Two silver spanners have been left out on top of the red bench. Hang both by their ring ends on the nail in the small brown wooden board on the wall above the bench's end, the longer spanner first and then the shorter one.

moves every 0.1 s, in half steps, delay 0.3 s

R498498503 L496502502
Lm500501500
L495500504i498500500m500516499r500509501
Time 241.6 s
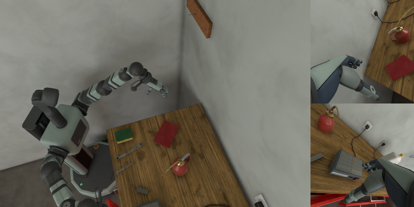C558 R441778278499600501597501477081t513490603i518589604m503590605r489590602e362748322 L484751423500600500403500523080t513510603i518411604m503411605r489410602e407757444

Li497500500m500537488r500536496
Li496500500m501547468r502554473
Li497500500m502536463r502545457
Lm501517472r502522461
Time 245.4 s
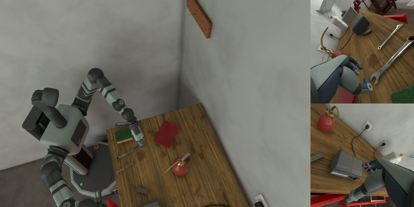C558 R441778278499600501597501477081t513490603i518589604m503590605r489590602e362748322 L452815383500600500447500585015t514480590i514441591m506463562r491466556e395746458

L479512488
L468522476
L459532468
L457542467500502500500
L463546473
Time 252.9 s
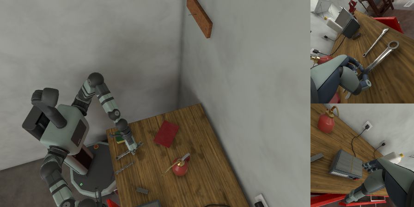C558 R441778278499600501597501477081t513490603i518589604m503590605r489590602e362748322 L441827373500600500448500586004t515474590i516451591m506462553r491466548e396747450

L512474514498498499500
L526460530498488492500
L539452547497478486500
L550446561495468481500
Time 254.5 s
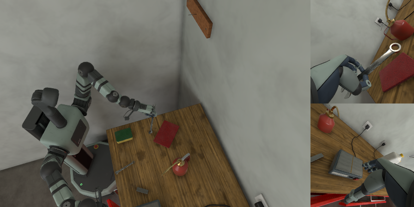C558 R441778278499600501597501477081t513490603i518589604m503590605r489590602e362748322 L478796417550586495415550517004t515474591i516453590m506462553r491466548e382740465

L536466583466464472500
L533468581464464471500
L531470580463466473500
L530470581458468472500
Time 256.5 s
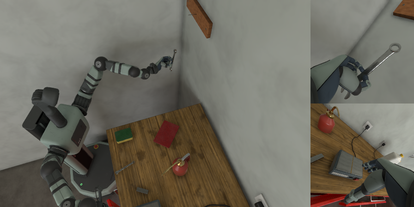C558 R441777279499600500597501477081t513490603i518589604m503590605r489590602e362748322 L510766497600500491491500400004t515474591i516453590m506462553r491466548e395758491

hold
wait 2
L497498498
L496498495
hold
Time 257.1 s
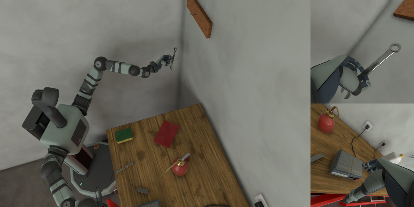C558 R441778278499600500597501477081t513490603i518589604m503590605r489590602e362748322 L510764498600500492492499400004t515474591i516453590m506462553r491466548e395758492

hold
hold
R497496501 L497494501
R497488501e504494498 L497486501e504494500
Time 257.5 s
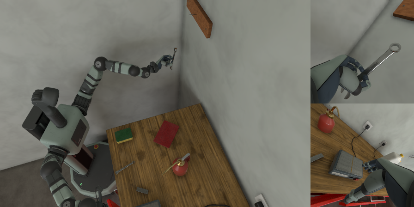C558 R441778278499600501597501477081t513490603i518589604m503590605r489590602e362748322 L510764498600500492492499400004t515474591i516453590m506462553r491466548e395758491

R496476500e504480498 L496474500e504480500
R496464500e504466498 L495464501e504466498
R496454500e503462495 L496454500e505458496
R497446501e503462490 L496444500e504456493
R497450501e504464493 L497448501e503458495
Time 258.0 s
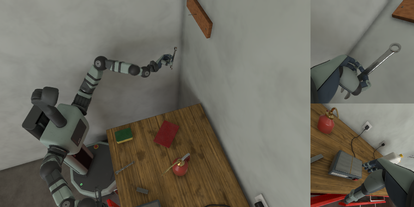C558 R441775278499600501597501477081t513490603i518589604m503590605r489590602e362746322 L510762498600500491491499400004t515474591i516453590m506462553r491466548e395756492

R497458501e505464496 L497456501e505460496
R498460499e504462498 L498458499e507462497
R497458501e504462498 L498456499e505460496
R496456500e504462498 L497456501e504460498
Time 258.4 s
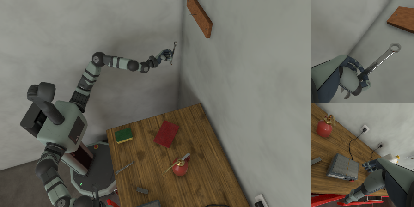C558 R441764278499600501597501477081t513490603i518589604m503590605r489590602e362737321 L510751498600500492492499400004t515474591i516453590m506462553r491466548e395746491

R496456500e504462498 L496456500e504458498
R496458500e504462498 L496456500e504458498
R496460500e504462498 L496456500e505458496
R497460501e504462498 L496458500e504460498
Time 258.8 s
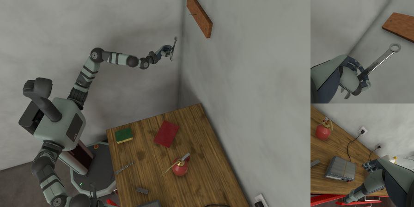C558 R441755278499600500597501477081t513490603i518589604m503590605r489590602e362728321 L511742498600500492492499400004t515474591i516453590m506462553r491466548e395738491

R497458501e504462498 L496458500e504460498
R497458501e504462498 L497458501e505460496
R496458500e504462498 L497458501e505460496
R496460500e505462499 L496458500e507460497
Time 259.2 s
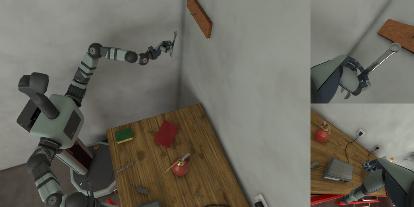C558 R441747278499600501597501477081t513490603i518589604m503590605r489590602e362719321 L510733498600500492492499400004t515474591i516453590m506462553r491466548e395728491

R496466500e505460503 L496464500e505462499
R497478501e506466506 L496474500e507470500
R497488501e505482503
Re504500498
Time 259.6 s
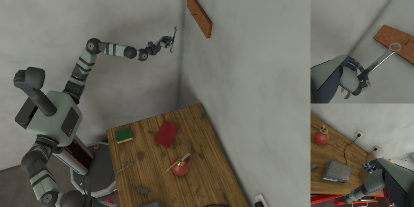C558 R441738278499600500597501476081t513490603i518589604m503590605r489590602e362710321 L510725498600500492492499400004t515474591i516453590m506462553r491466548e395720491

L498498499
hold
hold
L498486503
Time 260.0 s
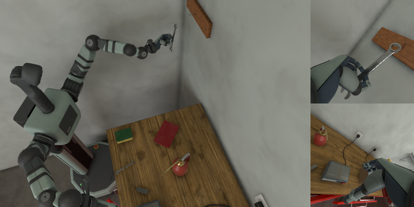C558 R441735278499600500597501477081t513490603i518589604m503590605r489590602e362705322 L510722498600500492492499400004t515474591i516453590m506462553r491466548e395715492

L500476507
L503462514
L507450516
L510446518
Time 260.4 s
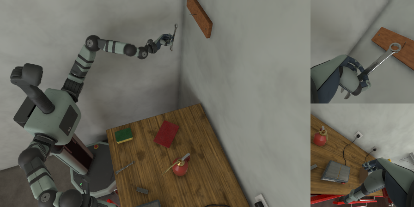C558 R441735278499600501597501477081t513490603i518589604m503590605r489590602e362706322 L511721498600500492492499400004t515474591i516453590m506462553r491466548e395715492

L510448518503500499500
L511460513
L511478509
L508490502
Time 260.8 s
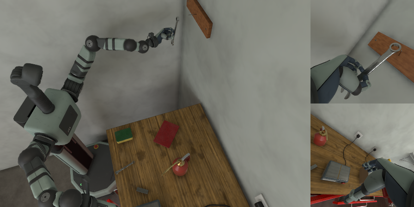C558 R441735278499600500597501477081t513490603i518589604m503590605r489590602e362706322 L513712501600500492492499400004t515474591i516453590m506462553r491466548e396714490

L500494500
hold
hold
hold
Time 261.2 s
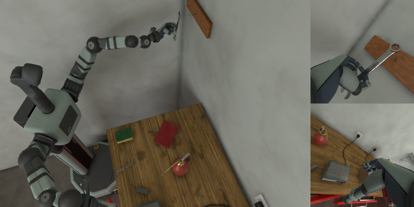C558 R441735278499600500597501477081t513490603i518589604m503590605r489590602e362706322 L516707503600500491491500400004t515474591i516453590m506462553r491466548e398714487

hold
L509502494
R497500501 L519506488
L528508489
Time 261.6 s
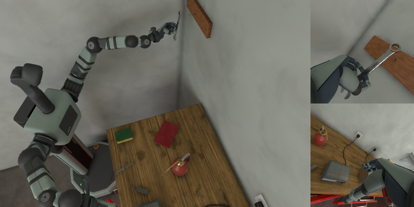C558 R441735278499600501597501477081t513490603i518589604m503590605r489590602e362706322 L516707503600500491491500400004t515474591i516453590m506462553r491466548e398714487

L527506493
L523504500
L517502506
L514500508
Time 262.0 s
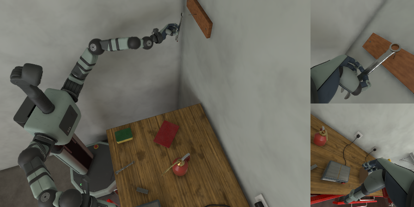C558 R441735278499600500597501477081t513490603i518589604m503590605r489590602e362706322 L520708502600500492492500400004t515474591i516453590m506462553r491466548e402716484

L512500507
L515500507
L517502506
L515502502
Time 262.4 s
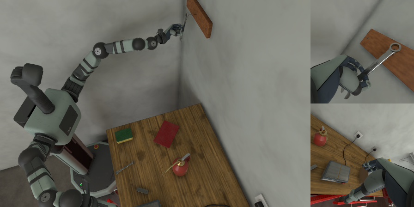C558 R441735278499600500597501477081t513490603i518589604m503590605r489590602e362705322 L525709502600500491491500400004t515474591i516453590m506462553r491466548e407719480

L511502502
L507504504
L505504503
L503504502
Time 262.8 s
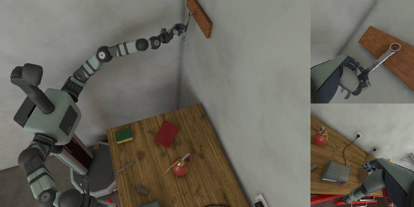C558 R441735278499600500597501477081t513490603i518589604m503590605r489590602e362705322 L529710504600500491491500400004t515474591i516453590m506462553r491466548e412723477

L500504500
hold
hold
hold
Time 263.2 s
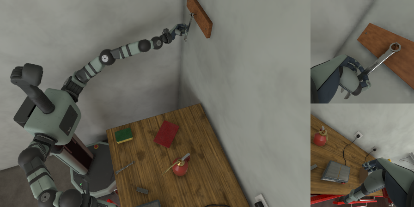C558 R441735278499600501597501477081t513490603i518589604m503590605r489590602e362705322 L532711504600500491491500400004t515474591i516453590m506462553r491466548e415727474

hold
hold
L490500501
hold
hold
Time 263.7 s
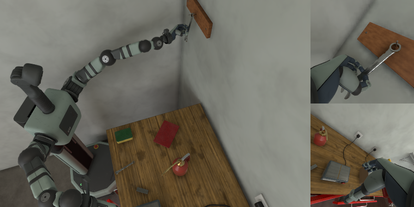C558 R441735278499600501597501477081t513490603i518589604m503590605r489590602e362705322 L532712504600500491491500400004t515474591i516453590m506462553r491466548e415727474

L494498499
hold
Lt501496498i501503499r500501500
Lt500499500i500501500
Lt500501500i500499500r500499500
Lr500499500
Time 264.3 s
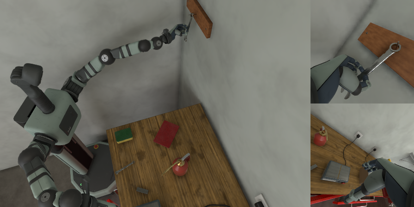C558 R441735278499600500597501477081t513490603i518589604m503590605r489590602e362705322 L532712505600500492492500400004t515474591i516453590m506462553r491466548e414726475

Lt500501500i500499500
Lt500501500i500499500
Lt500503500i500497500
Lt500504499i499493500m500501503r500501502
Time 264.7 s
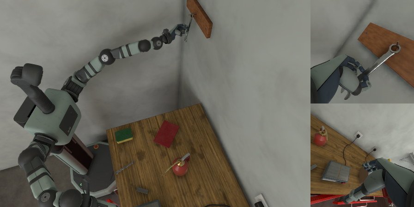C558 R441735278499600501597501477081t513490603i518589604m503590605r489590602e362705322 L532712505600500491491500400006t515475591i516452590m506462553r491466548e414726475

Lt500502500m500500505r500501505
Li499495501m500500505
L493500500t500499500i499497501m499500505r500500505
L481502496m499501504
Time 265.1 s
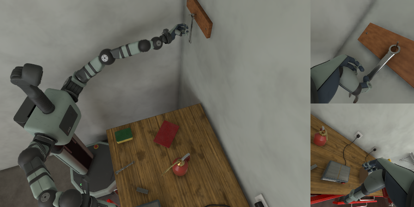C558 R441735278499600501597501477081t513490603i518589604m503590605r489590602e362705322 L532712505600500491491500400010t515478591i516449590m506462553r491466548e414726475

L467504492m500501504
L450514474r500500501
L438528455
L436542433506500506500
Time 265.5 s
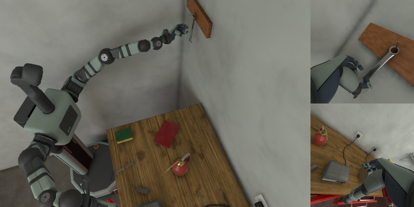C558 R441735278499600501597501477081t513490603i518589604m503590605r489590602e362705322 L531712504600500491491500400012t514478591i515444591m505463560r491467554e413725477

L440554417514500516500
L448556408523502528500
L454556406531504538500
L456554410535508542500
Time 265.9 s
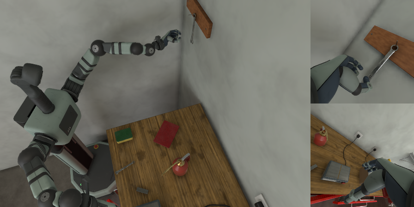C558 R440735279499600500597501477081t513490603i518589604m503590605r489590602e362705322 L519718496600501492492502400012t514478591i515443591m506464562r491467555e402717484

L459554414536510545500
L458552418535512547500
L460552420535516547500
L461552418535520547500
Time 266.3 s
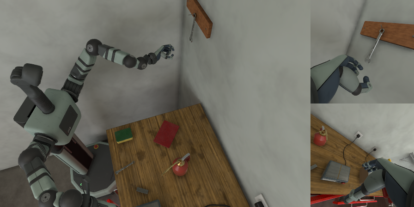C558 R441735278499600501597501477081t513490603i518589604m503590605r489590602e362706322 L509731476596527491486520403012t514478591i515443591m506464562r491467555e399711479

L463552419532522547500
L463550419530524546500
L463550419529528545500
L462552421526532546500
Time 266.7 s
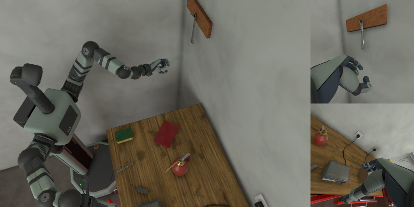C558 R441735278499600501597501477081t513490603i518589604m503590605r489590602e362705322 L500743459580559493465537414012t514478591i515443591m506464562r491467555e398707469

L460554420524534545500
L460554420521536543500
L460554420519538542500
L458554418516540540500
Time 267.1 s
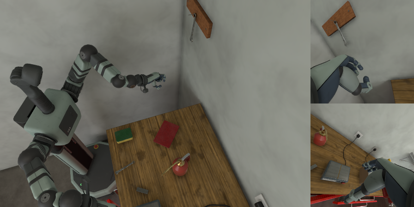C558 R441735278499600501597501477081t513490603i518589604m503590605r489590602e362706322 L492755441554584495437537432012t514478591i515443591m506464562r491467555e397705461

L457554417512542538500
L455556416510544534500
L455556416507544530500
L453558415505546522500
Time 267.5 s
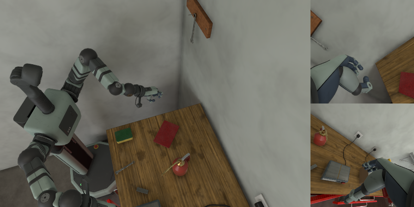C558 R441735278499600501597501477081t513490603i518589604m503590605r489590602e362706322 L482768423525597498412522458012t514478591i515443591m506464562r491467555e398705454

L450558413501548514500
L447560414500548507500
L447560414499548502500e523522481
L447560414500550500500e526526476
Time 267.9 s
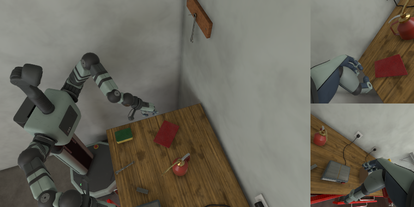C558 R441735278499600501597501477081t513490603i518589604m503590605r489590602e362706322 L472780405503600501400503491012t514478591i515443591m506464562r491467555e401708449

L450558413500550500500
L450558413500550500500
L449558415497552501500
L450558416497554501500
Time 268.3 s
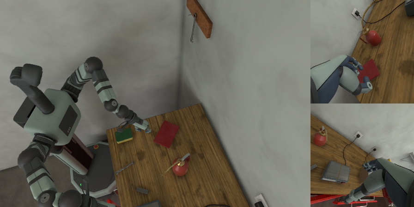C558 R441735278499600501597501477081t513490603i518589604m503590605r489590602e362705322 L460794386500600501404500527012t514478591i515443591m506464562r491467555e404711445

L453558420498554499500
L459552433500550500500
L468542448500544500500
L479528469497534501500
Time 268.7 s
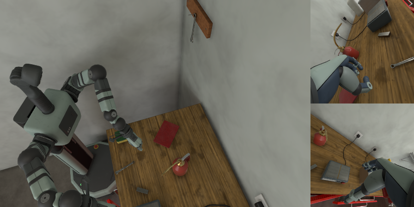C558 R441735278499600501597501477081t513490603i518589604m503590605r489590602e362705322 L450806367500600501421499561012t514478591i515443591m506464562r491467555e409718437

L488518486497522501500
L494508499498512499500
L496502502500504500500
L498498503
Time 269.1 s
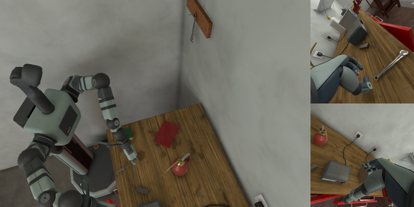C558 R441735278499600501597501477081t513490603i518589604m503590605r489590602e362705322 L443816354500600501445499583012t514478591i515443591m506464562r491467555e412725431

hold
hold
hold
L500498504
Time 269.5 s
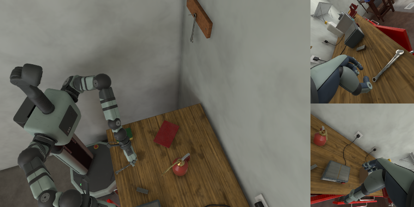C558 R441735278499600501597501477081t513490603i518589604m503590605r489590602e362705322 L442817354500600500449500586012t514478591i515443591m506464562r491467555e413726431

L503498507
hold
hold
hold
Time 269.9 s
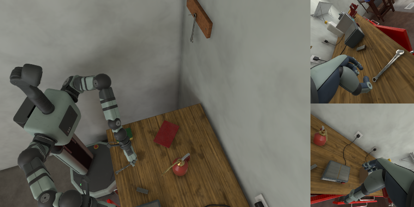C558 R441735278499600501597501477081t513490603i518589604m503590605r489590602e362705322 L442817354500600500449500586012t514478591i515443591m506464562r491467555e413726431

L490504497
L482512491
L467524485
L457532479
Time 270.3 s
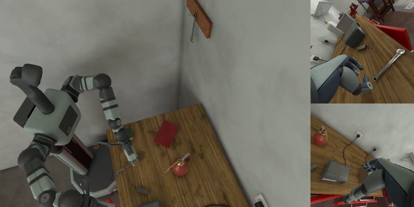C558 R441735278499600501597501477081t513490603i518589604m503590605r489590602e362705322 L443817354500600500449500586012t514478591i515443591m506464562r491467555e413726431

L453542476
L460546481
L476540490
L489528498
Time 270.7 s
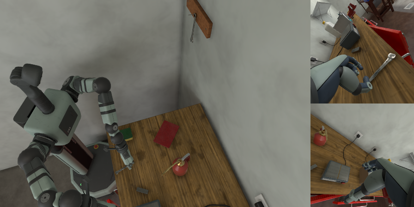C558 R441735278499600501597501477081t513490603i518589604m503590605r489590602e362705322 L436823350500600500449500586012t514478591i515443591m506464562r491467555e412729427

L496514502
hold
hold
hold
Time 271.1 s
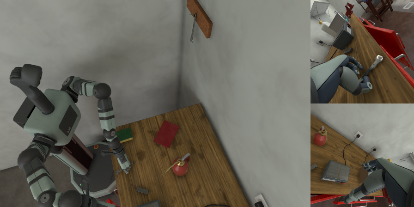C558 R441735278499600501597501477081t513490603i518589604m503590605r489590602e362705322 L431831347500600500449500586012t514478591i515443591m506464562r491467555e412734421

hold
L498500503499500497500
L498502503
L498506503
L498508503
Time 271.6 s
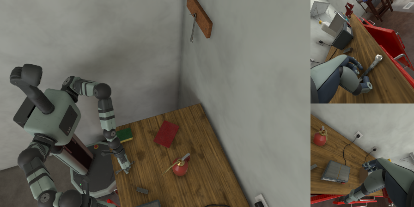C558 R441735278499600501597501477081t513490603i518589604m503590605r489590602e362705322 L431831348500600500449500586012t514478591i515443591m506464562r491467555e413734421

L498508503
L498498503
Li499500501
hold
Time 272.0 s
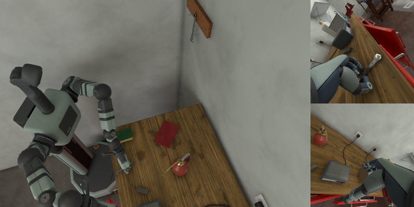C558 R441735278499600501597501477081t513490603i518589604m503590605r489590602e362705322 L431832348501600500449501586012t514478590i515443591m506464562r491467555e413735421

hold
hold
Li500499500
Lt500498500i500502500
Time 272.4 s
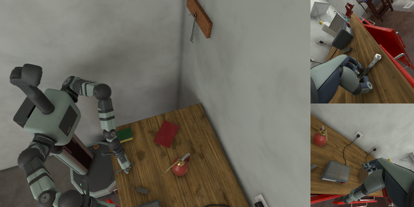C558 R441735278499600501597501477081t513490603i518589604m503590605r489590602e362705322 L431832348501600500449500586012t514478590i514444591m506464562r491467555e413735421

Lt500495500i501505500
hold
Li501505500
Lt500498500i500505500
Li500505500
Lt500498500i500505500
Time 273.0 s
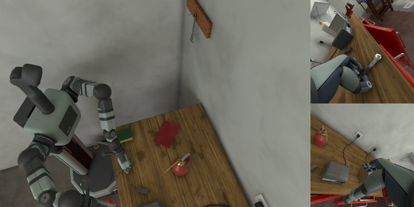C558 R441735278499600501597501477081t513490603i518589604m503590605r489590602e362705322 L431832348501600500449500586006t514475591i515447592m506464562r491467555e413734421

Lt500498500i501505500
Lt500501500i500501500
Lt500499499i500502499
Lt500497498i500503498m500500497r500500498
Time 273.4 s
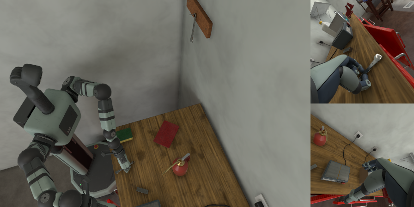C558 R441735278499600501597501477081t513490603i518589604m503590605r489590602e362705322 L431832348501600500449500586002t515472591i515453592m506464562r491467555e413734421

hold
L498500503t501495498i501504498r500500497
Lm500500497
Lr500500498
Lt500496499m500500497r500500498
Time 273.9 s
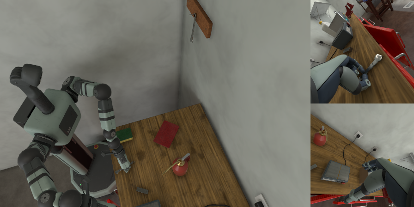C558 R441735278499600501597501477081t513490603i518589604m503590605r489590602e362705322 L431832348501600500449500586001t514472590i516454591m506463560r491467554e413734421

hold
L498498503
L500490507500502500500m500499498r500499499
L504482512500508500500
L508480521500524500500
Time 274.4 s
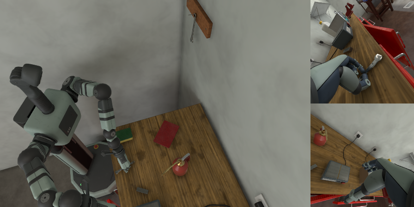C558 R441735278499600501597501477081t513490603i518589604m503590605r489590602e362705322 L431832348501600500449500586000t515472590i516454592m506463556r491466551e413734421

L510486530500540500500r500499499
L509494527500550500500
L507498519500552500500
L504500512499554502500
